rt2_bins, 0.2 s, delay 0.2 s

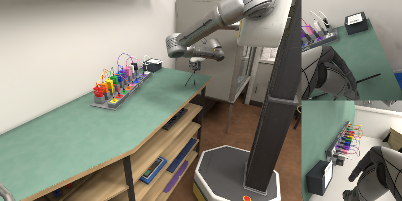R 582 -405 1011, 89 7 -45, -3 99 10, 11, tips 15 31 134, 17 69 135, 7 47 80, -11 43 71. L 392 -208 886, 4 -28 -96, -99 -15 1, 0, tips 19 -45 123, 20 -57 125, 7 -48 67, -11 -47 60. Base. Camera 59 1103 1373, 42 -77 -48, -89 -45 -4

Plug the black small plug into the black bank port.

0 128 128 128 128 128 128 229 128 128 128 128 128 128 128 128 128 128 128 128 139 132 144 118 128 117 254 129 126 127 129 129 127 128 128 128 128 128 128 128 128 128
